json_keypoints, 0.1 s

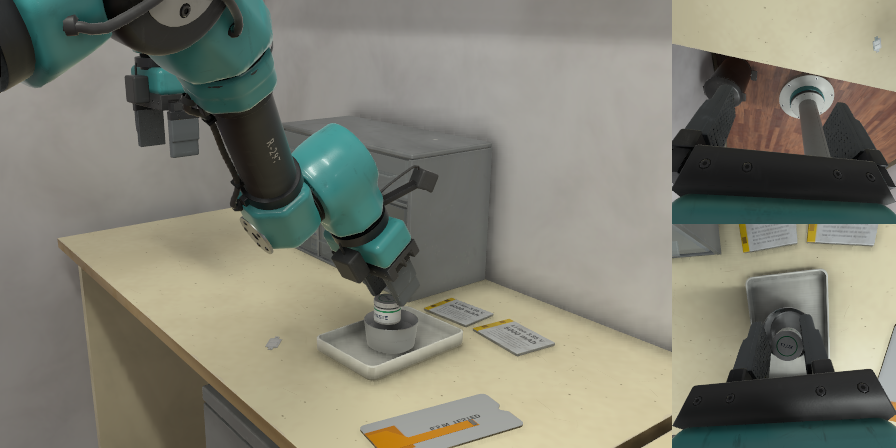R 818 43 86, 54 5 -84, 9 -100 0, 33. L 673 352 237, 0 0 -100, 0 -100 0, 94. Camera 250 -584 414, 58 76 -28, 79 -61 -1
{"right": {"points": [753.5, 37.2, 186.5, 815.6, 69.5, 85.6, 820.3, 16.5, 85.5]}, "left": {"points": [673.0, 352.1, 356.7, 673.0, 295.1, 236.7, 673.0, 409.1, 236.7]}}

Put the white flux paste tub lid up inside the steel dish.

{"right": {"points": [755.3, 37.6, 182.1, 817.7, 67.5, 81.2, 822.0, 19.3, 81.1]}, "left": {"points": [672.9, 352.1, 356.8, 672.9, 295.1, 236.8, 672.9, 409.1, 236.8]}}
